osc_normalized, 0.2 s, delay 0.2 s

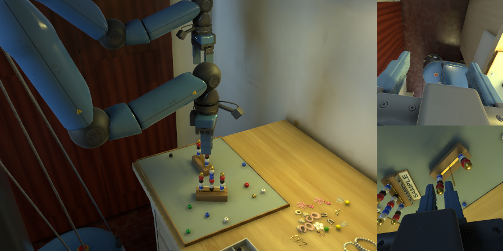R 496 -165 100, 0 0 -100, 54 84 0, 17. L 645 204 197, 0 0 -100, 0 -100 0, 94. Base. Camera 141 -957 695, 30 80 -51, 93 -37 -3

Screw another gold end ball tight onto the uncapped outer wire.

[0.000, 0.000, 0.000, 0.000, 0.000, 0.000, 0.81, 0.000, 0.000, 0.000, 0.000, 0.000, 0.000, -1.00, 0.000, 0.000, 0.000]
